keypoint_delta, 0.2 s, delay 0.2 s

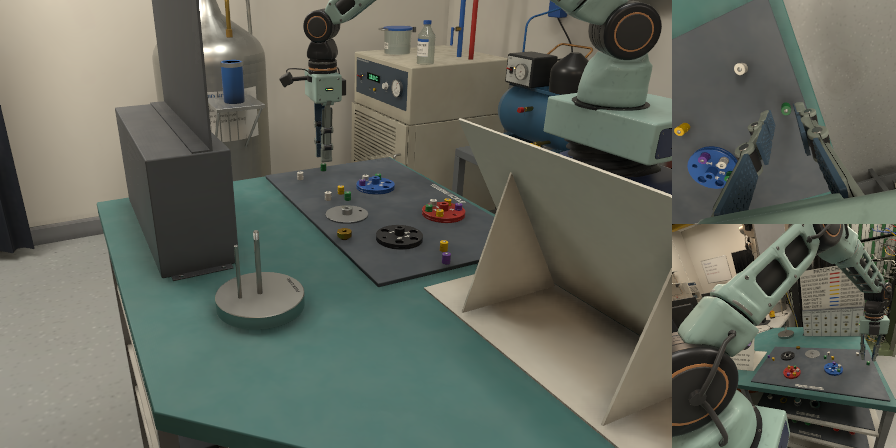R -31 410 1342, 0 100 1, -31 -1 95, 29. Base. Camera 470, 0 41 91, 100 0 0

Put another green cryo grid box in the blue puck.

R498522503493500522507501480 B500500500
